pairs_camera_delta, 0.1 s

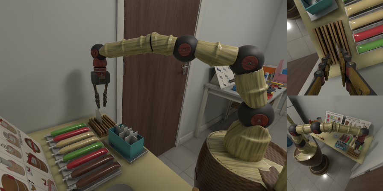R -235 44 894, -6 93 36, -92 9 -38, 20. Base. Camera 540, 7 -93 -37

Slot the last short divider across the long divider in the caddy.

position x=-25 y=-7 z=+21 rotation rx=+0.9 ry=-8.9 rz=-3.2 | base forward=+0 left=+0 turn_left=+0.0
